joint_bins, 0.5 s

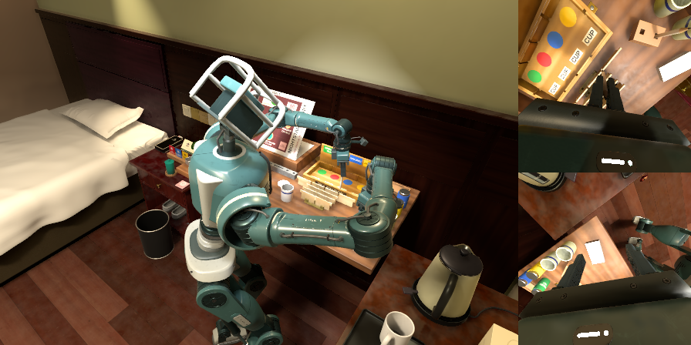R joints 114 40 -105 101 -73 87 128, 454 -168 496, 0 0 -100, -94 -35 0, 74. L joints 88 40 -81 94 -96 89 31, 523 168 445, 15 -6 -99, -40 -92 0, 8. Torso joints 410. Base. Camera -71 -865 1239, 18 80 -57, 98 -22 0

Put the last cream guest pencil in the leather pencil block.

128 128 128 128 128 128 128 172 132 56 124 45 121 123 115 1 128 128 128 128
